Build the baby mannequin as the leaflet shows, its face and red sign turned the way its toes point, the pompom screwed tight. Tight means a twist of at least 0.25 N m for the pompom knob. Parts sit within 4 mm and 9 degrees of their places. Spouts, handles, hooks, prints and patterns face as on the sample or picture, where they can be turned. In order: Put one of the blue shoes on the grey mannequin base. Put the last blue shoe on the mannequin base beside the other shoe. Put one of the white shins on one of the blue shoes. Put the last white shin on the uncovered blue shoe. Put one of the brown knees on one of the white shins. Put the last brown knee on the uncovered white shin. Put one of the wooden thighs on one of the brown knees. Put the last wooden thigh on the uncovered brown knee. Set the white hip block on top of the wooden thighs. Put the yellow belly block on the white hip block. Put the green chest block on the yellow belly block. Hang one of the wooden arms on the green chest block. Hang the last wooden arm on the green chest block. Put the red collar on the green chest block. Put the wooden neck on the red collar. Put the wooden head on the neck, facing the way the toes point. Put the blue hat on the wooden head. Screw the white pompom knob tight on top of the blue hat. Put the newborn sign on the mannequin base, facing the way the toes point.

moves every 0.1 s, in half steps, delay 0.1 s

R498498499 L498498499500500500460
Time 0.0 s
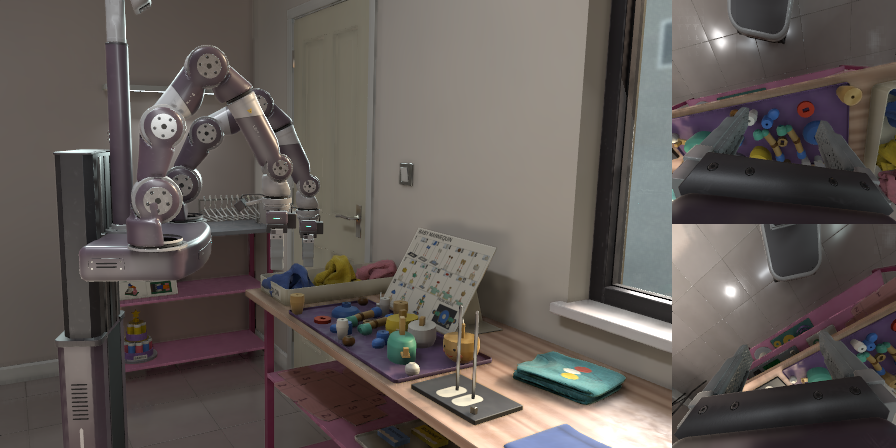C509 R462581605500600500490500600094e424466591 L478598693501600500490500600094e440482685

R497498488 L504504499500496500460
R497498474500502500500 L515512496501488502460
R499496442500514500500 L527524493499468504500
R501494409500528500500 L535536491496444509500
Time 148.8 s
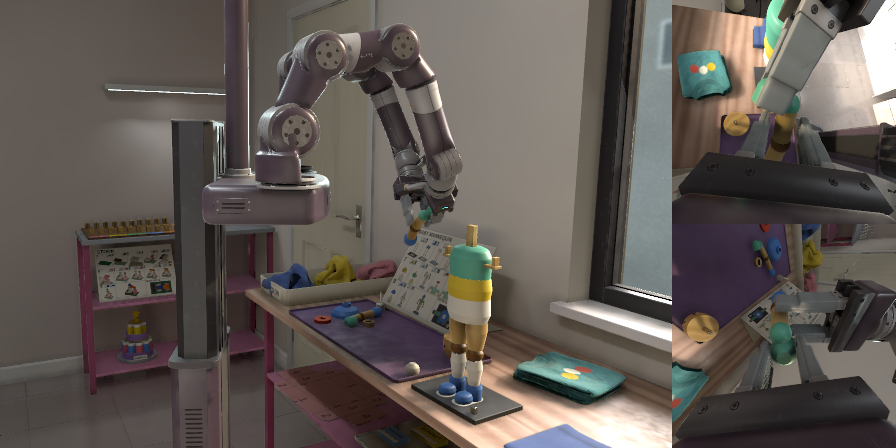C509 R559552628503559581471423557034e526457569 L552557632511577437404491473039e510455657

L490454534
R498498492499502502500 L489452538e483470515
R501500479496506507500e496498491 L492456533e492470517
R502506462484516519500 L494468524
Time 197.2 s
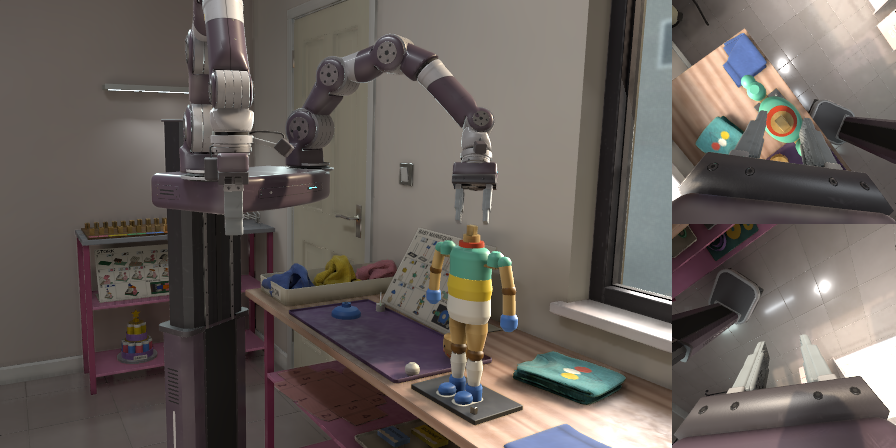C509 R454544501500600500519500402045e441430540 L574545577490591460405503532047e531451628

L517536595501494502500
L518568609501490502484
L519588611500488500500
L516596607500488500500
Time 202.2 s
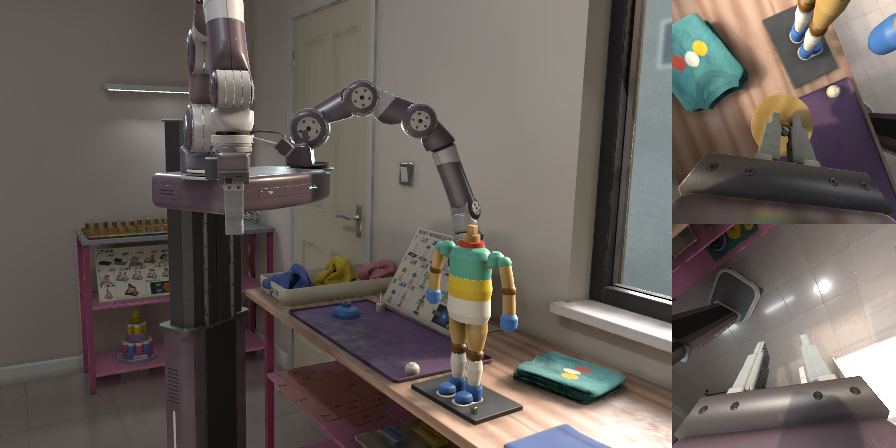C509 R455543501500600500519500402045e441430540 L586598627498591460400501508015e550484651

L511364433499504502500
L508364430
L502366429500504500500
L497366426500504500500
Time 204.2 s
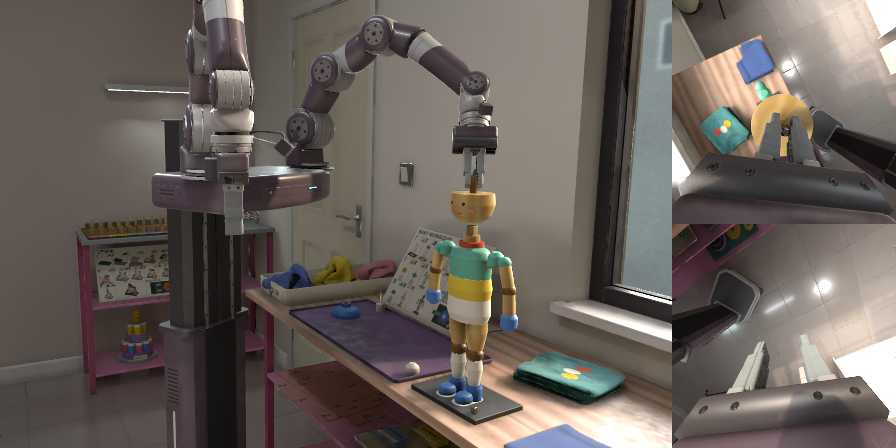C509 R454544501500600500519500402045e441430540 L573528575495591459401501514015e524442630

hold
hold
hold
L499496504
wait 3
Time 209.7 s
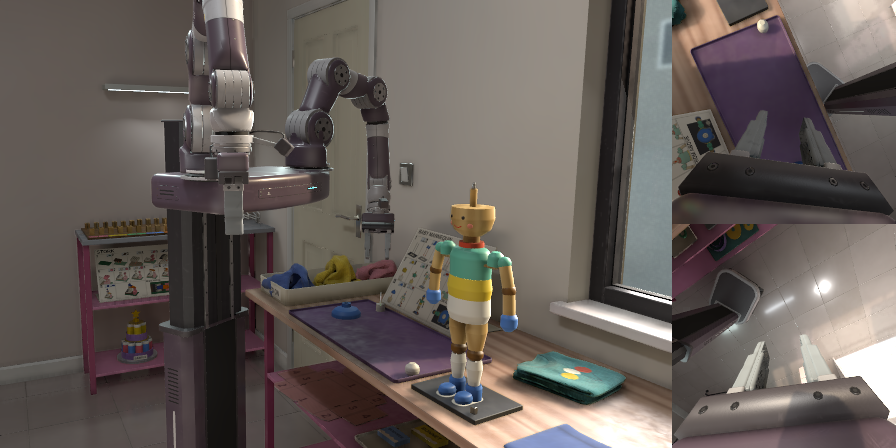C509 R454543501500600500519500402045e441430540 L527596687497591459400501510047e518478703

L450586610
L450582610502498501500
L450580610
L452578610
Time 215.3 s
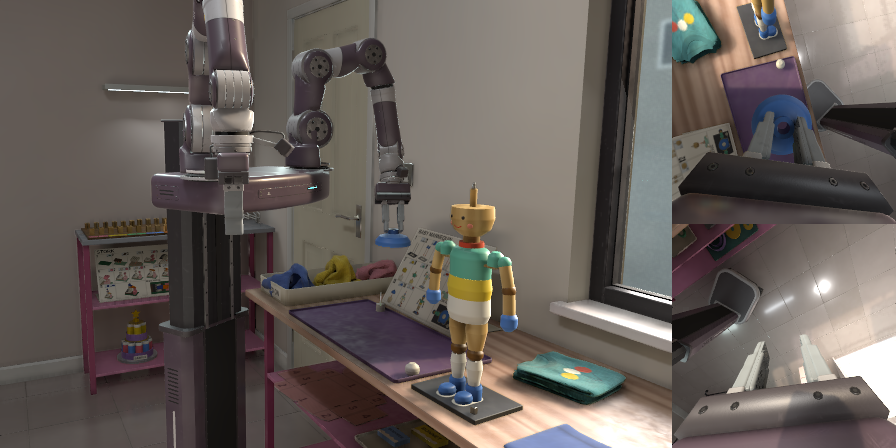C509 R455543501500600500519500402045e441430540 L541563653504592461400501493029e514443666

L544402399498492501500
L545402397496492501500
L545404397496494499500
L545404395496494499500
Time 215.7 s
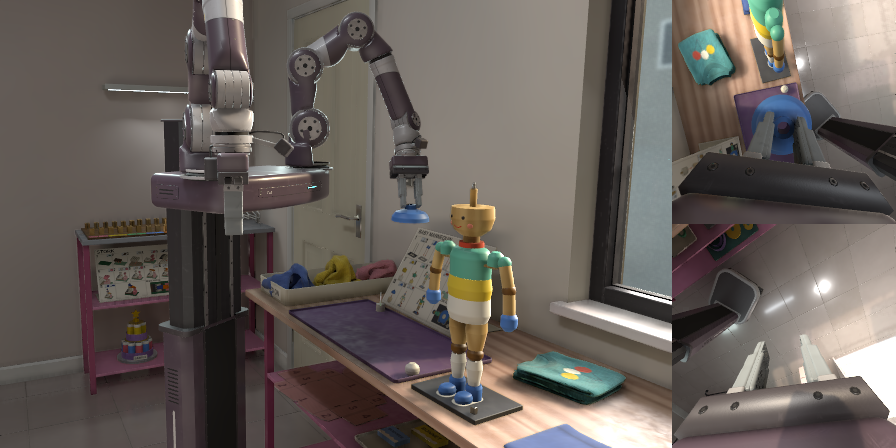C509 R454544501500600500519500402045e441430540 L550543632505592461401501488029e507432655

L546406393496494499500
L546410393496494501500
L548414390498494501500
L551418387498494499500
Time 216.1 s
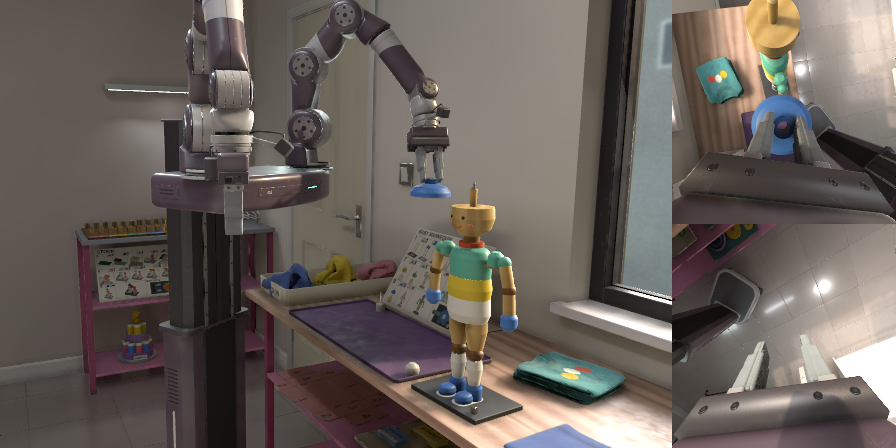C509 R454543501500600500519500402045e441430540 L559525610507592461401500484029e505427648

L553426380498496499500
L551440379498496499500
L546468391
L538496409
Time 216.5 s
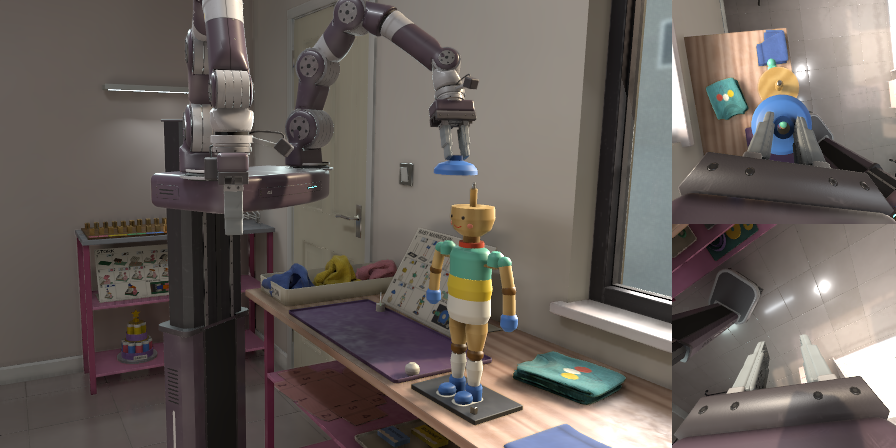C509 R455544501500600500519500402045e441430540 L569511586508592461402501481029e511430638

L524516442
L512522474
L503514495
L499504502
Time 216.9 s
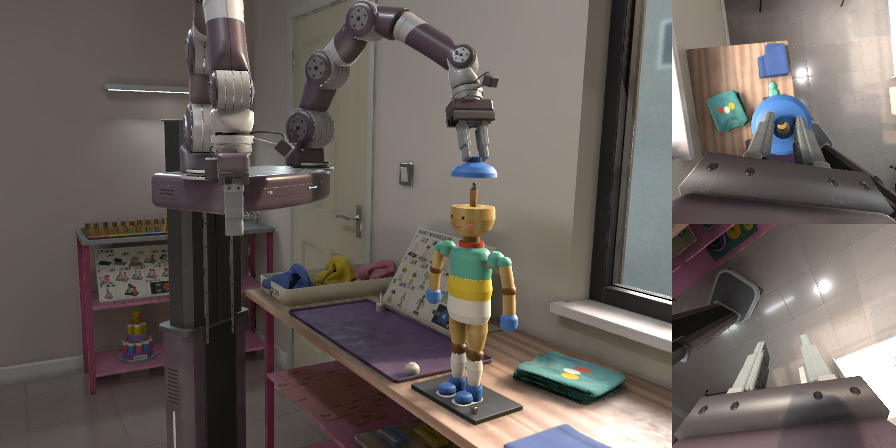C509 R455544500500600500519500402045e441430540 L574515575509591460402501480029e516434633

hold
hold
hold
hold
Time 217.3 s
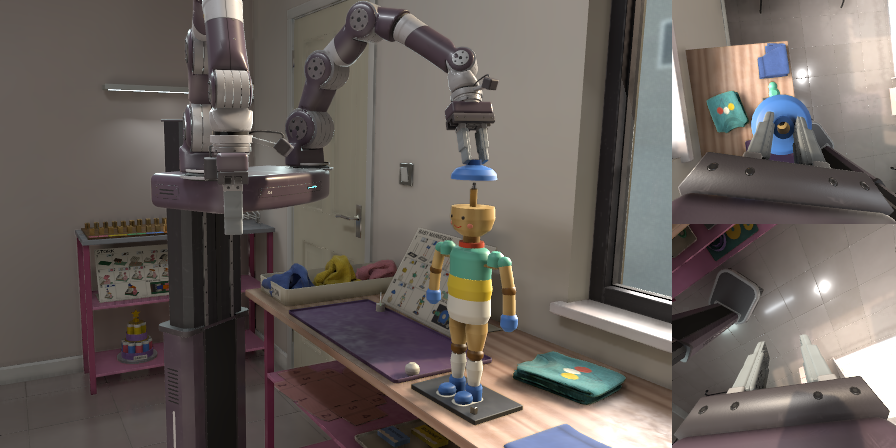C509 R454544501500600500519500402045e441430540 L574515575509591460402501480029e516434632

hold
hold
L498496507
hold
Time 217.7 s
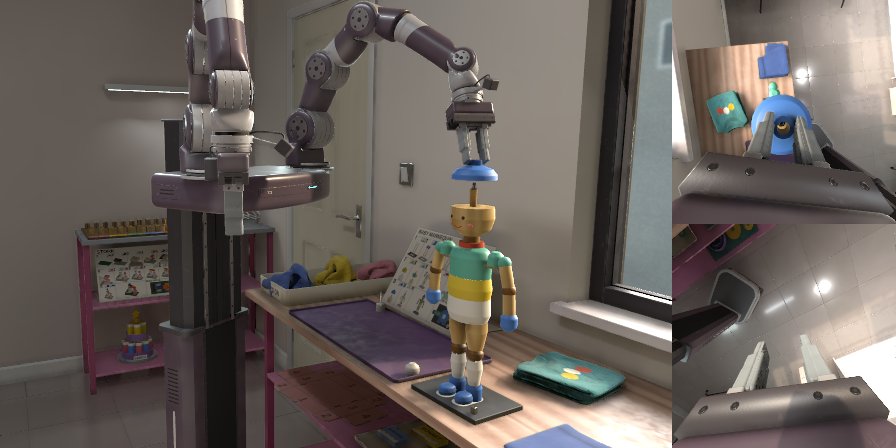C509 R454544501500600500519500402045e441430540 L574515575509591460402501480029e516434633

hold
hold
L501508502
L500518500498498501500
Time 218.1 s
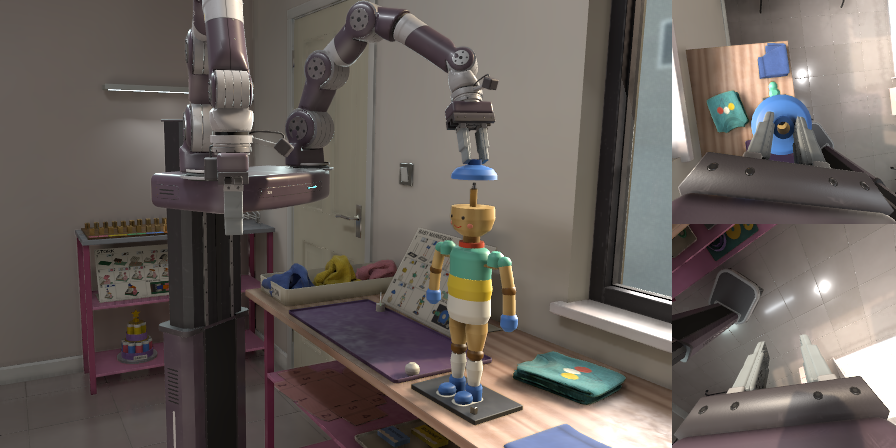C509 R454544501500600500519500402045e441430540 L574515575509591460402501480029e516434633

L500528500
L499534502
L499546504
L499550504
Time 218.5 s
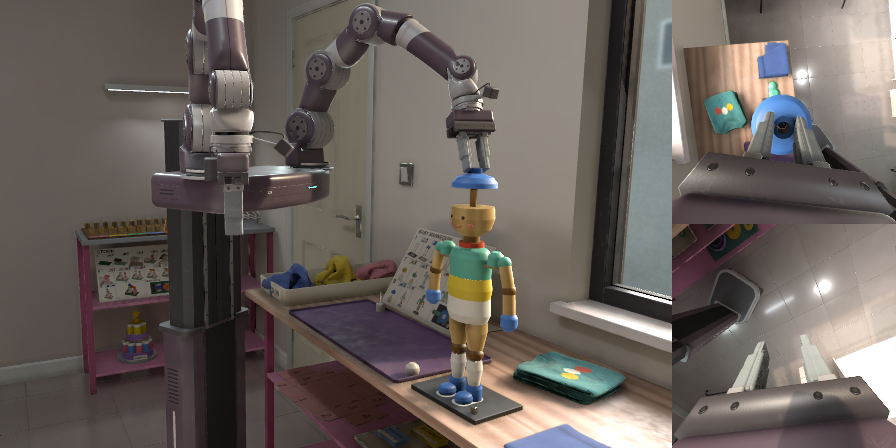C509 R454544501500600500519500402045e441430540 L574522575509591459402501480029e519436631

L499544504
L499528502
L497512503
L497504503
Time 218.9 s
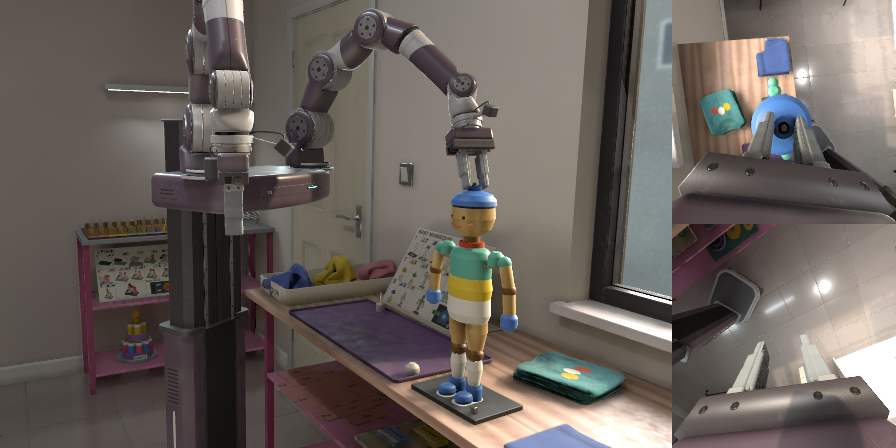C509 R455544500500600500519500402045e441430540 L574530575509591459402500480029e521439630

hold
hold
L499498502500500500511
hold
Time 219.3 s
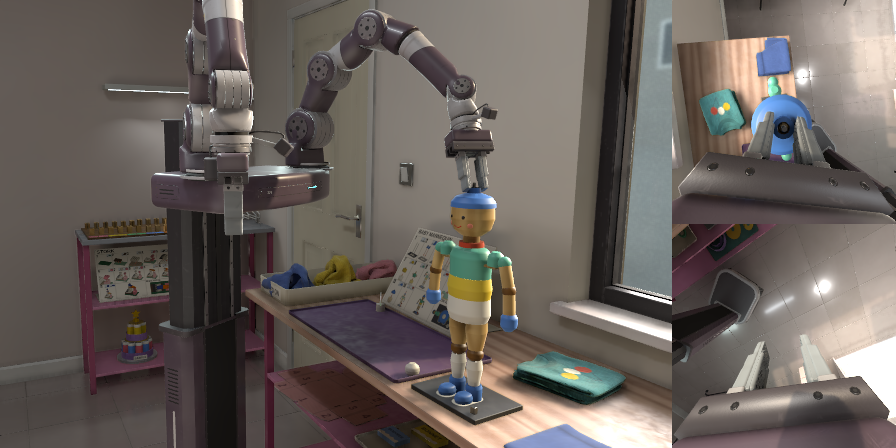C509 R454544501500600500519500402045e441430540 L574530575509591459402501480029e521439630

hold
hold
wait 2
L499482502
L499464504
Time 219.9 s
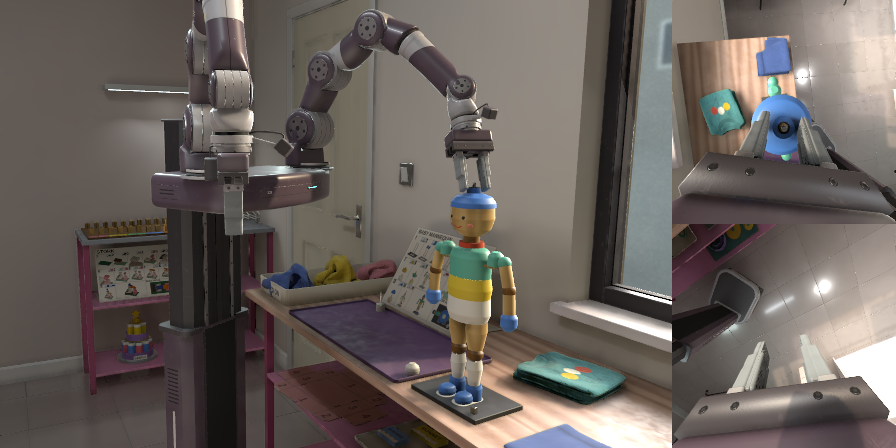C509 R454544501500600500519500402045e441430540 L574530575509591459402501480040e520439630

L497452513
L495456528501498502500
L490486554498484509500
L484526579498466515500
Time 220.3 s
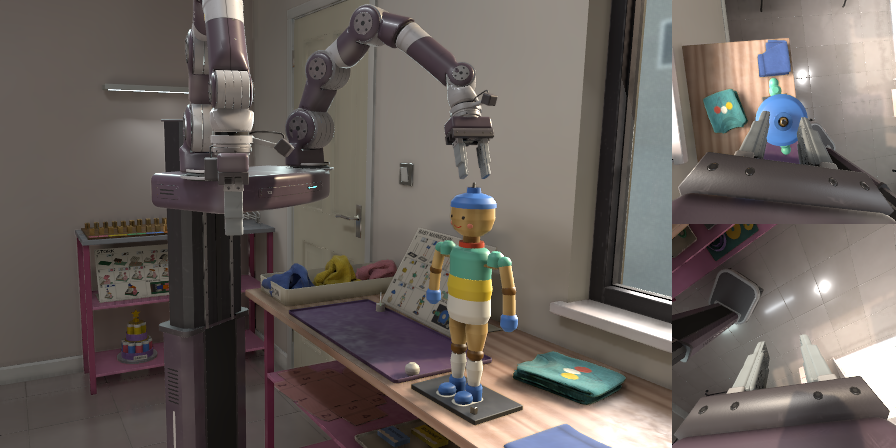C509 R454544500500600500519500402045e441430540 L574522579509591459403500478040e517434634

L476560589495448522500
L472578588495436526504
L470584580495428528500
L469584572496424530500
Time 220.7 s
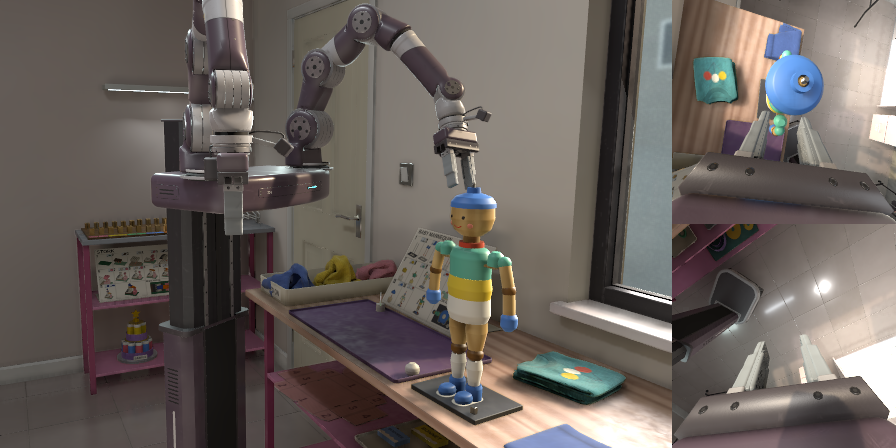C509 R454543501500600500519500402045e441430540 L569535596510591459420483443044e518435640

L469584564494422533500
L468582560492420533500
L465580557492420531500
L465580555494418531500
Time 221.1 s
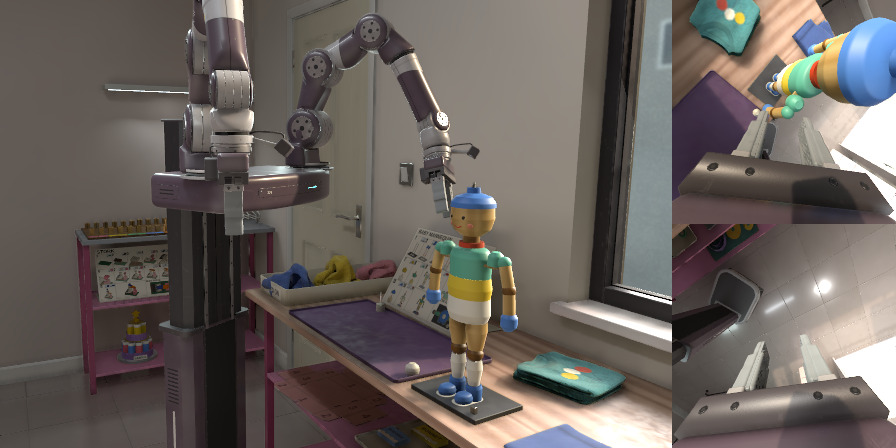C509 R455544500500600500519500402045e441430540 L563552609511591460469465412044e523442643

L466578550494418531500
L463578547492416533500
L462578545490416532500
Re502500499 L462578543490418532500e508564521
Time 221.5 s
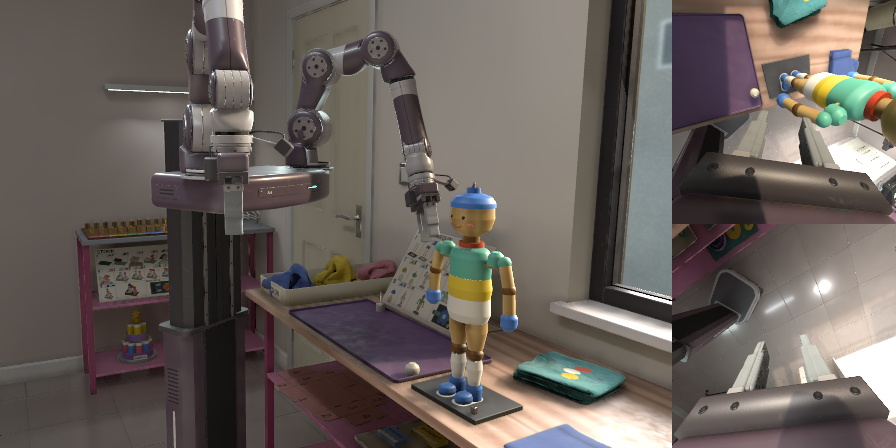C509 R454543501500600500519500402045e441430540 L556569618513591461532459414044e526453646

L462580543490418532500
L459578542489418530500
L457582542489418530500
L455586541489420530500
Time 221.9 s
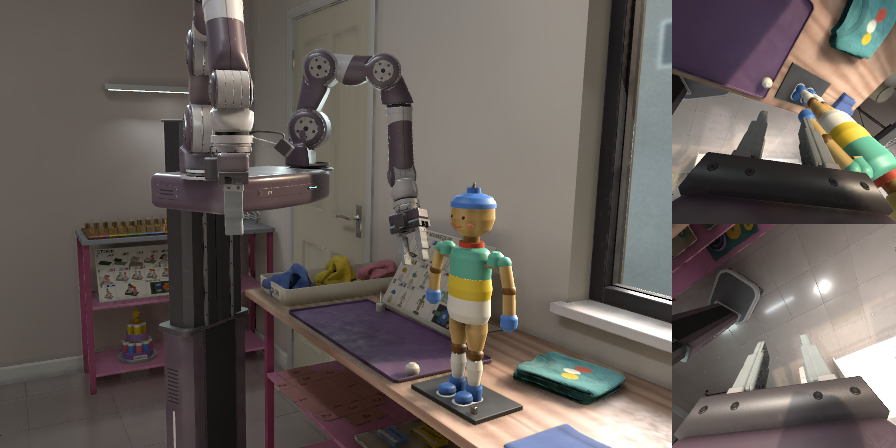C509 R455543501500600500519500402045e441430540 L548586627515591462582467453044e529468651

L452588539489422530500
L452592537489422528500
L453600533490426525500
L454604531490432525500
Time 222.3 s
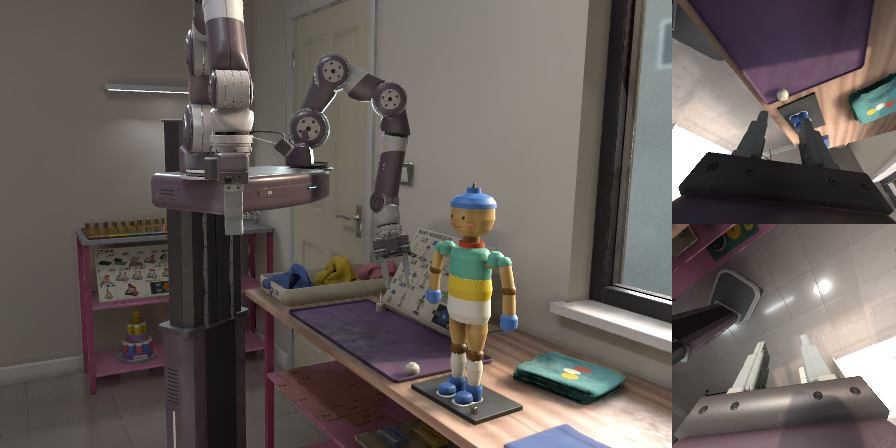C509 R455543501500600500519500402045e441430540 L538606635517591463599485508044e533487657

L463600524491446521500
L475590515493462514500
L487566507498480507500
L495542503
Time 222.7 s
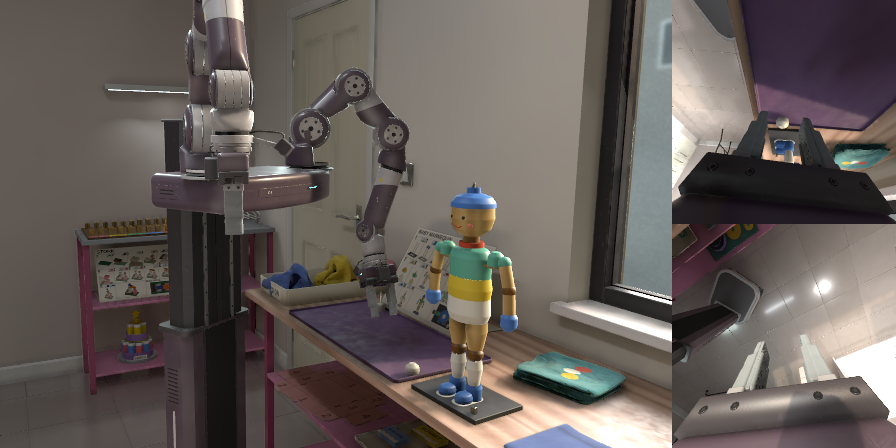C509 R455543501500600500519500402045e441430540 L532626639517591463591500542044e534507662

L499518502
hold
L498498501
L498498501
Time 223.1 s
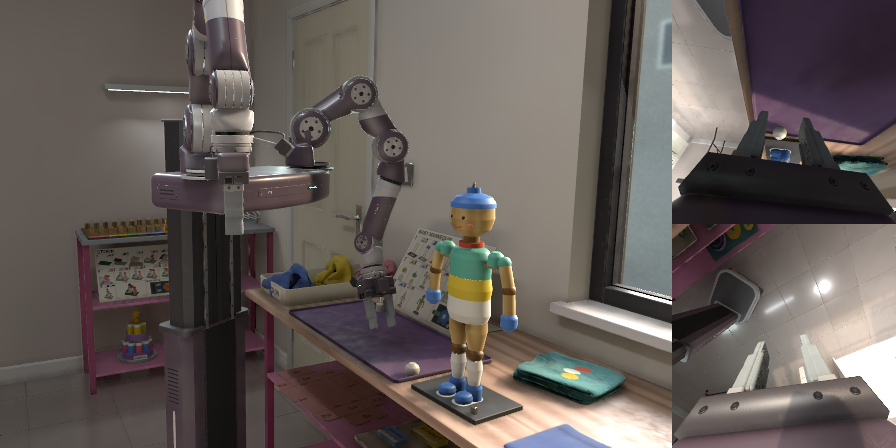C509 R455543501500600500519500402045e441430540 L532630639518591463590500543044e534510662

hold
hold
hold
L499500498
hold
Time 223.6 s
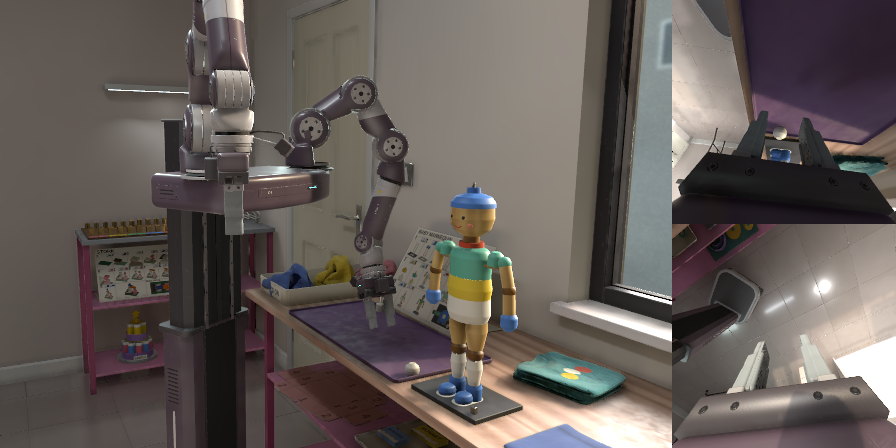C509 R455543501500600500519500402045e441430540 L532630639518591463590500543044e534510662

hold
L499498502
hold
B503498500
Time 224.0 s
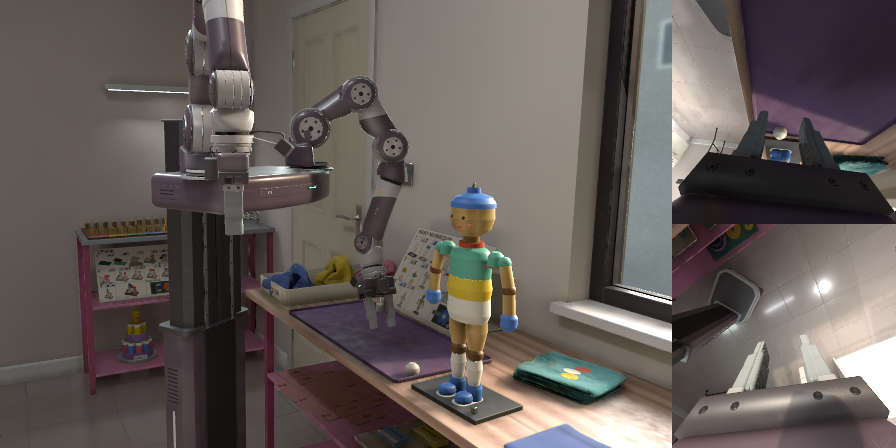C509 R455543501500600500519500402045e441430540 L532630639518591463590500543044e534510662

B513493500
B527485500
B539478500
B547473501
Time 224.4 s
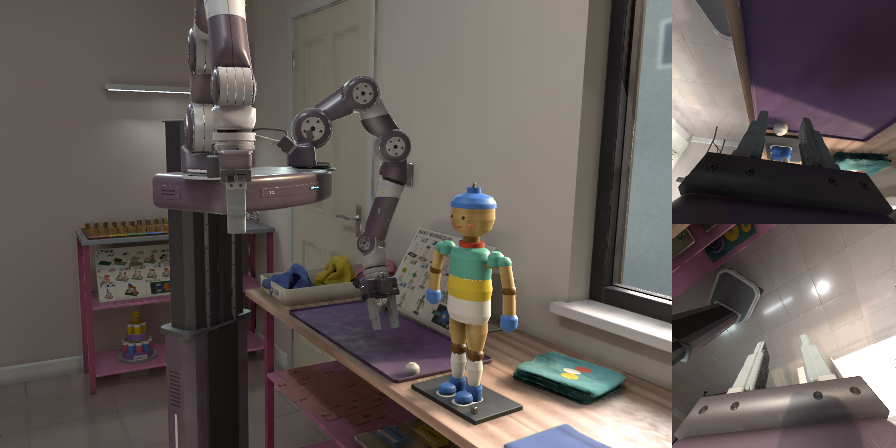C509 R459543493501600500519499402045e446430530 L536630631518591463590500543044e539510652

B551471501
B548473501
B540477500
B528484500
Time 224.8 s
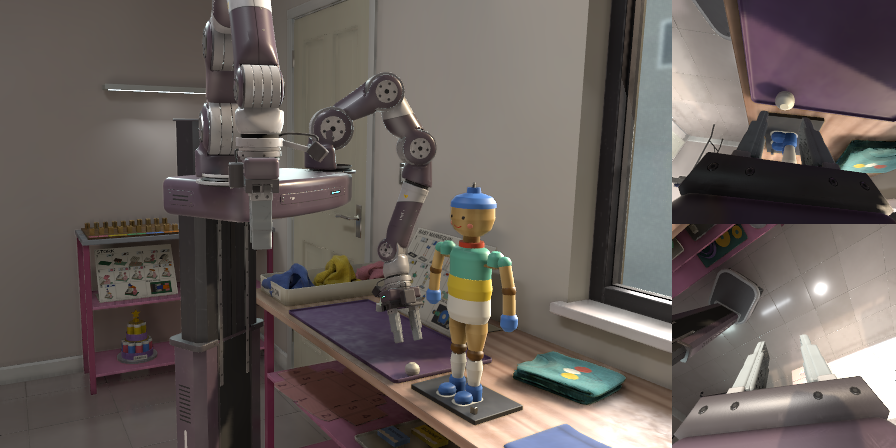C509 R472544470500600501519501402045e457430511 L548630608518592464590500543044e550510633

B513493500
hold
hold
hold
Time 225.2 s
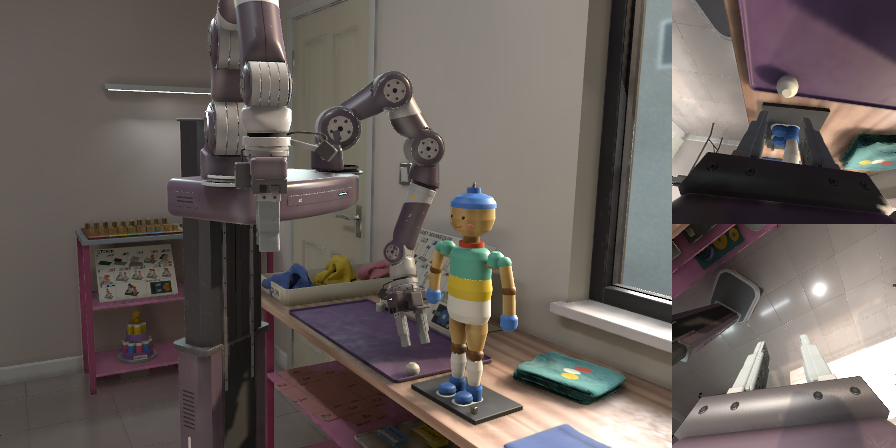C509 R472543469500600500519500402045e459429508 L549630607518591463590500543044e551510630

hold
hold
hold
hold
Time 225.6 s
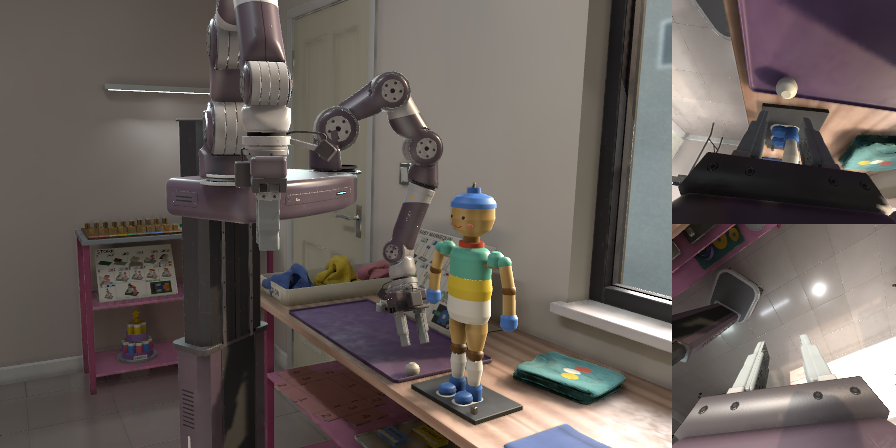C509 R473544468500600501519500402045e459430507 L550630606518591463590500543044e551510629

hold
hold
hold
L498510501
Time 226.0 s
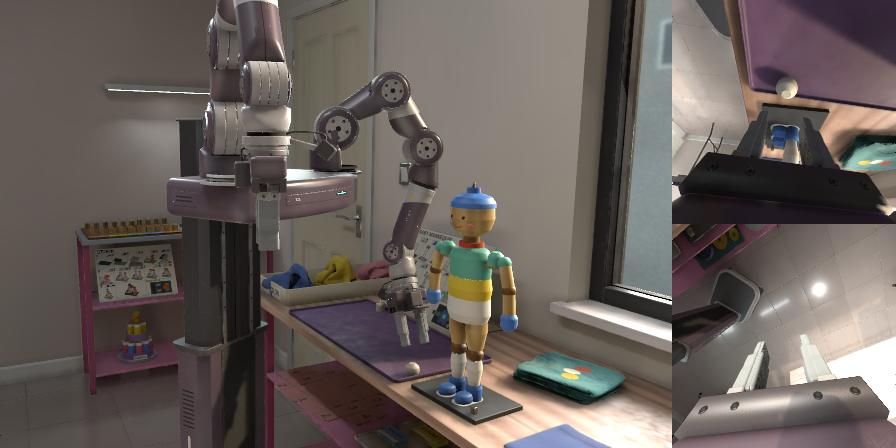C509 R472543468500600500519500402045e459430507 L549630607518591463590500543044e551510629

L499520502
L497524503
L497520505
L497510503
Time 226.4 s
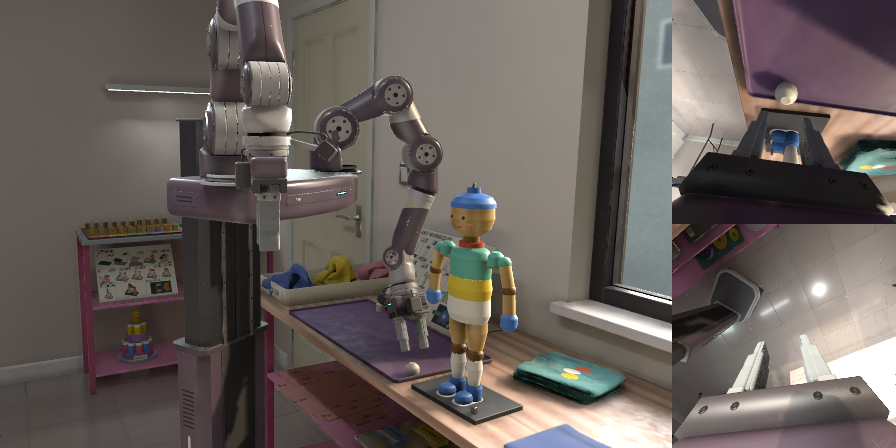C509 R473544468500600500519500402045e459430507 L549635607518591463590500543044e551514630

L499502502
hold
hold
hold
L498516501499500498500
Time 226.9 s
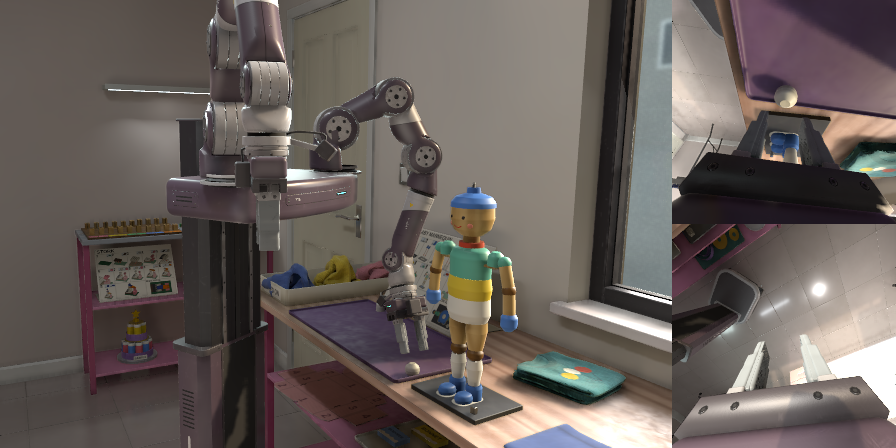C509 R473543468500600500519500402045e459430507 L549635607518591463590500543044e551515630

L496536501
L498550501
L499552502
L498542501
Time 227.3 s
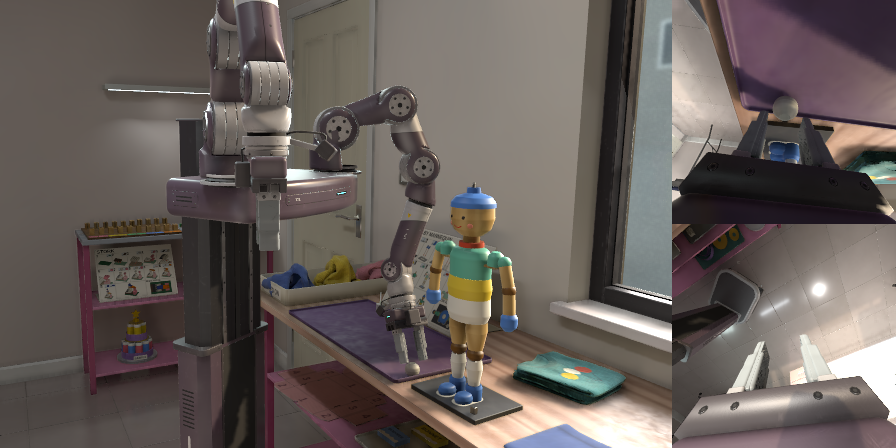C509 R473543468500600500519500402045e459430507 L549645607518591463590499543044e550524630

L498528501
L498514501
hold
hold
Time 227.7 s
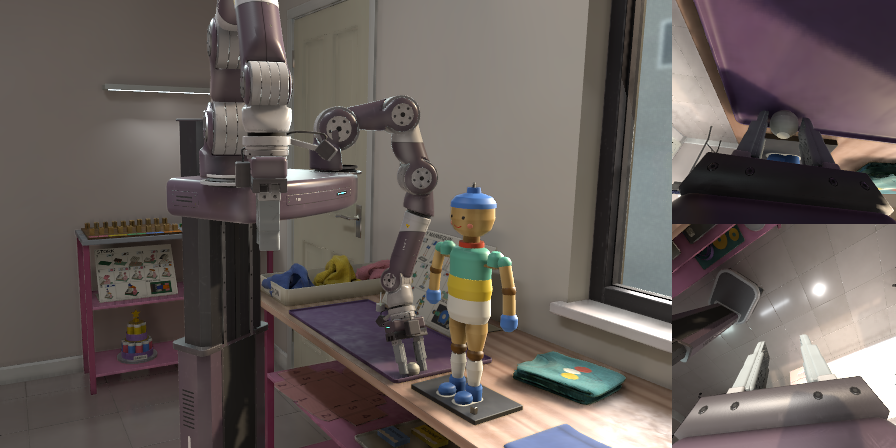C509 R473543468500600500519500402045e459430507 L549649607518591463590499543044e549528630

L501498502500500500460
L501498502500500500460
L499498502500500500460
L498500501500500500490
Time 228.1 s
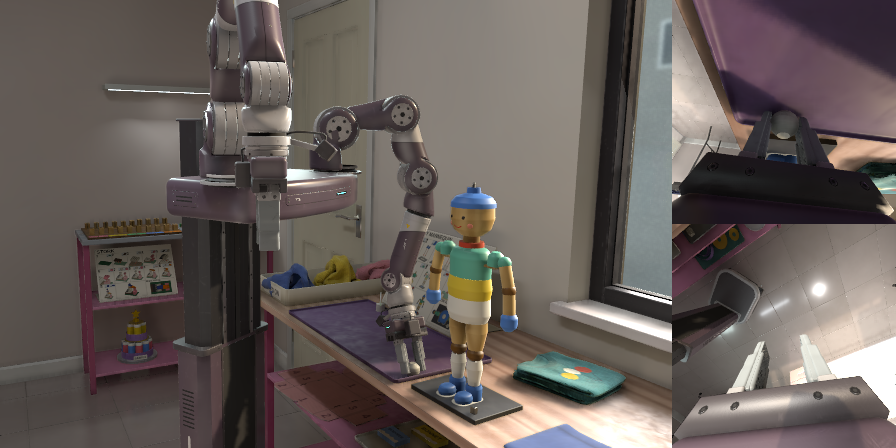C509 R473543468500600500519500402045e459430507 L549649607518591463590499543036e549528630

L498500501500500500490
L498498501500500500490
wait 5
L500488500
L500476500
L498470501
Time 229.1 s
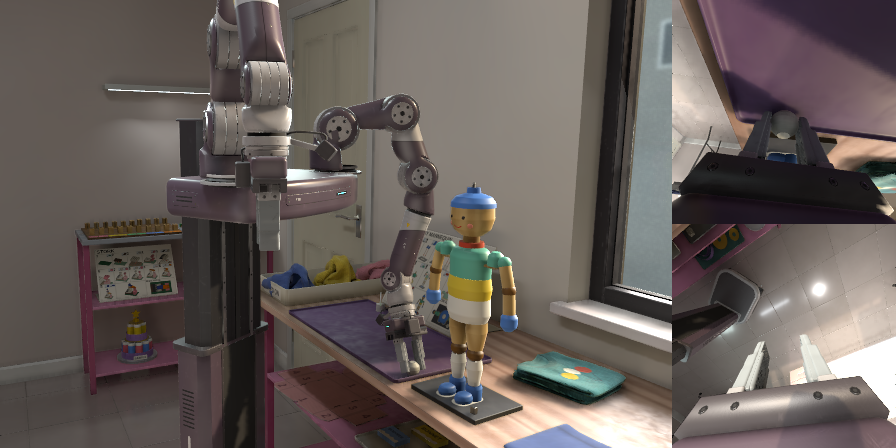C509 R473543468500600500519500402045e459430507 L549646607518591463590499543035e549525630

L498472501
L499476502
L496478507500500500500
L495476512
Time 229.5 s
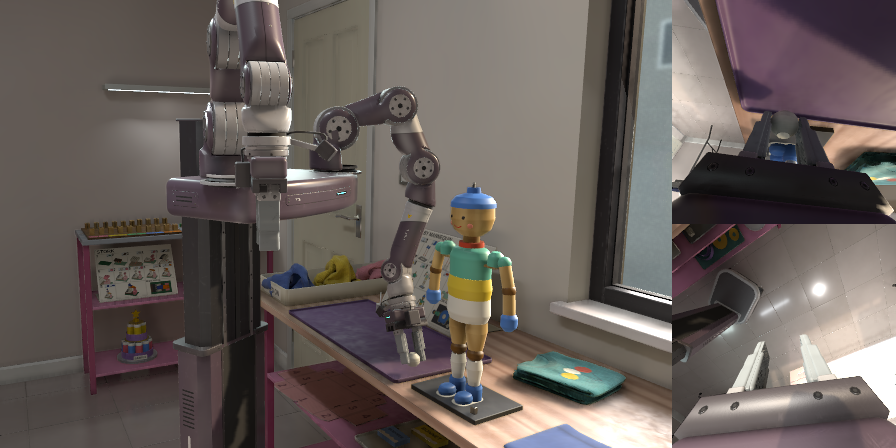C509 R473544468500600500519500402045e459430507 L548641607518591463590499543035e550521631

L495470514
L494458518501508498500
L498446523502516493500
L507432527505532486500
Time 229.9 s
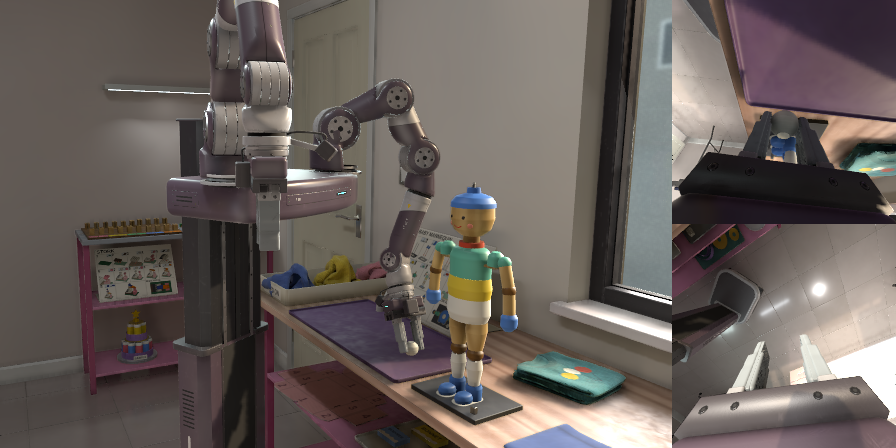C509 R473543468500600500519500402045e459430507 L548633611519591464592496538035e550512636

L518420528509546481500
L528408526512562476500
L536404519513574472500
L540406512515578469500
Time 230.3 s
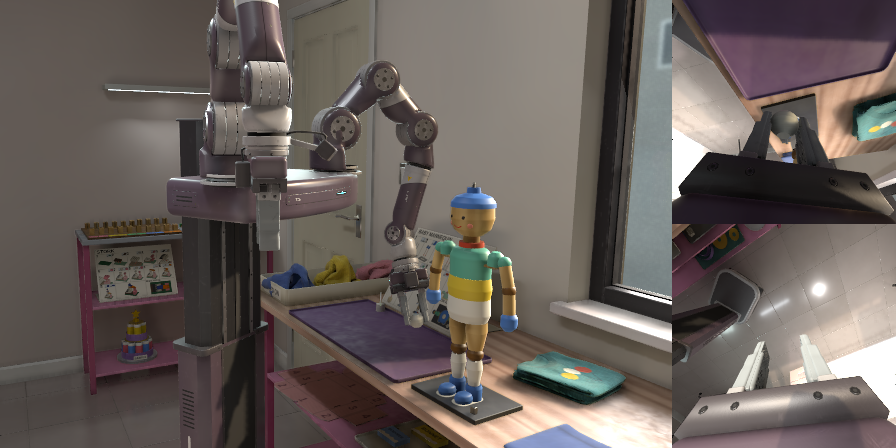C509 R473543468500600500519500402045e459430507 L553615616519591464598479497035e548493640

L541410508516580467500
L540414502516584467500
L539418498517584469500
L538418494519584468500
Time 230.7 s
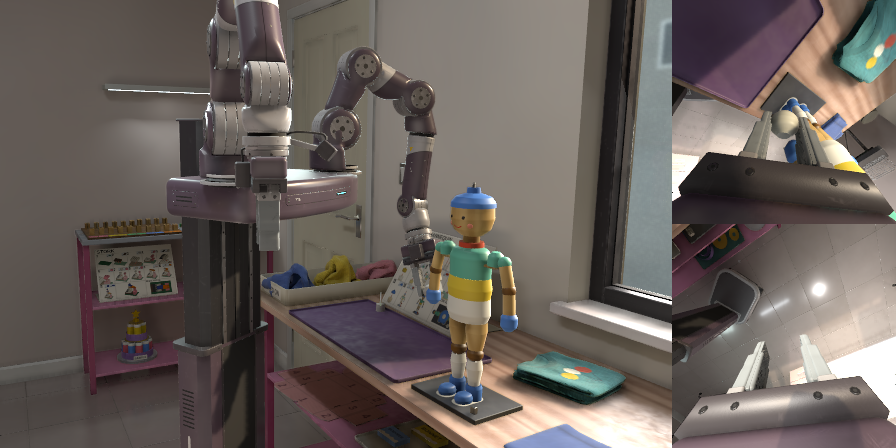C509 R473543468500600500519500402045e459430507 L561597617519592465573463442035e545475637

L535418491520586468500
L530420490520586468500
L530422488520586468500
L529424484523586469500
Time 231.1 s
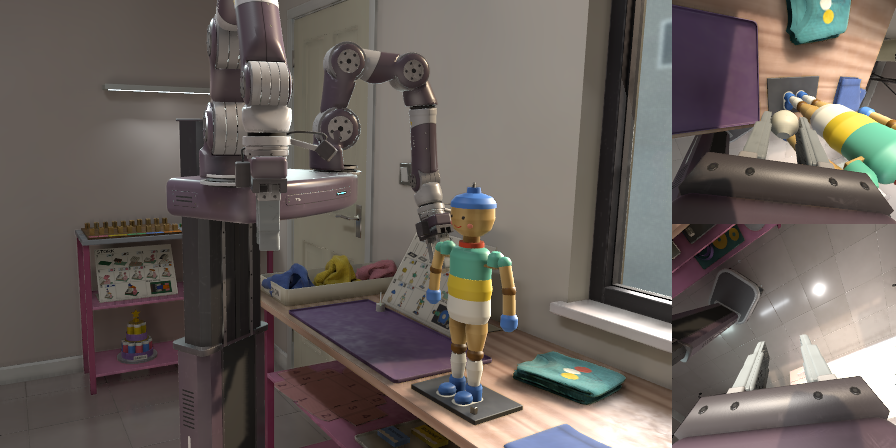C509 R473543468500600500519500402045e459430507 L568580615519593468518464408035e540460631

L527424485525586471500
L525424483526586472500
L524424481528586472500
L521424478530586473500
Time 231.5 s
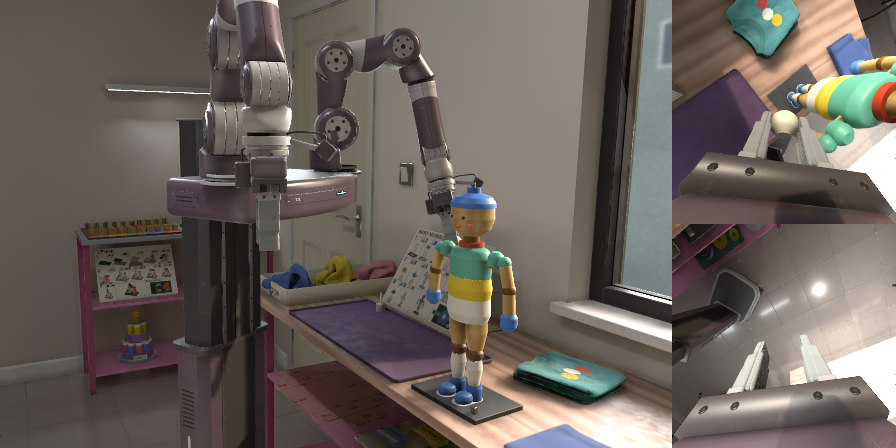C509 R473543468500600500519500402045e459430507 L573565612521594474456486412035e534447625

L519426476531584477500
L518424475534584481500
Re500502500 L518426475535582483500e490436470
L516432473535576485500
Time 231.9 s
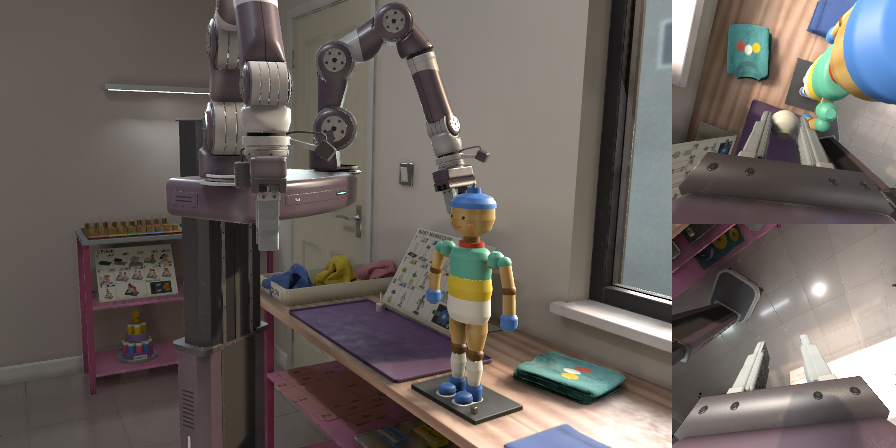C509 R472544468500600500519500402045e459430507 L576549606523596485413513452035e530433619

L512436474532568487500
L506436469533568491500
L505430465540572494500
L504424462546574494500
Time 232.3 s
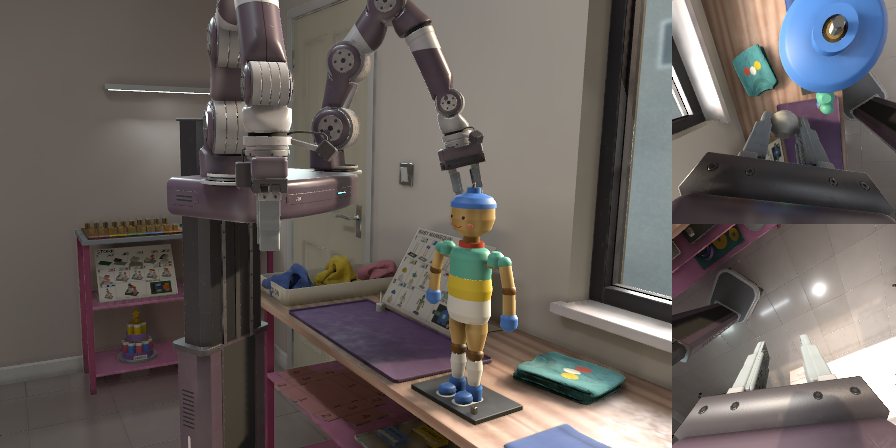C509 R473544468500600500519500402045e459430507 L578536600525597498403525504035e524425614

L502420454548576495500
L497422443548572500500
L491430434549566504500
L486452429543556507500
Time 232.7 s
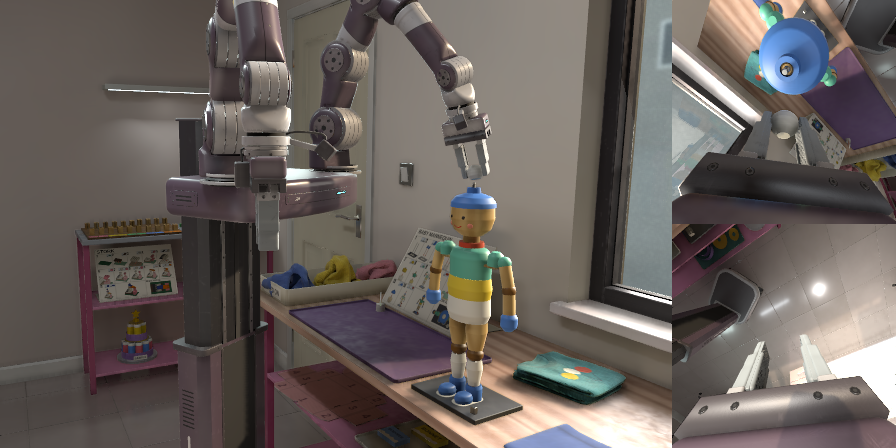C509 R472543468500600500519500402045e459430507 L578520588530594518420515558035e517423609

L483486434531540506500
L485512450520526505500
L489526474
L494526493
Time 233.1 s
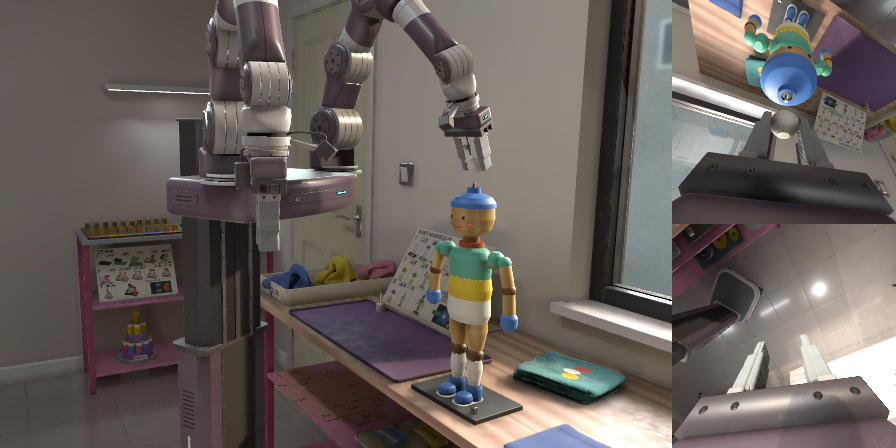C509 R473544468500600500519500402045e459430508 L575520577532591527434501575035e519425601

L496514501
hold
hold
hold
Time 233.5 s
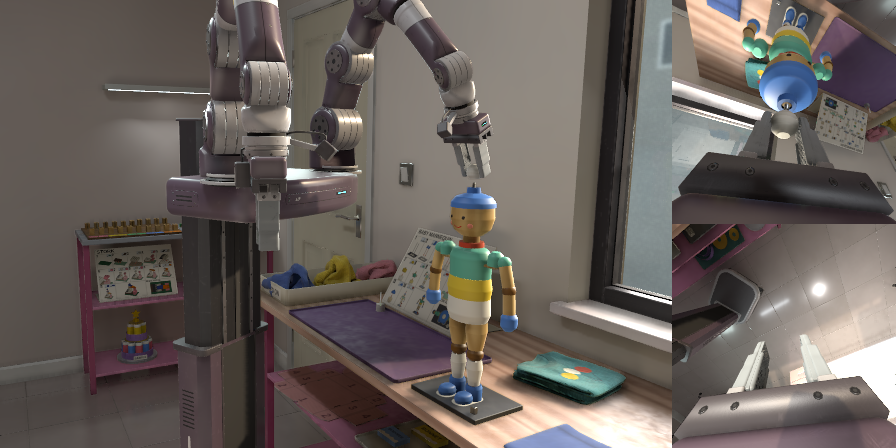C509 R472543468500600500519500402045e459430508 L575522577531591527434501575035e520426600

hold
L499502502
L497506505501500502500
L495508505
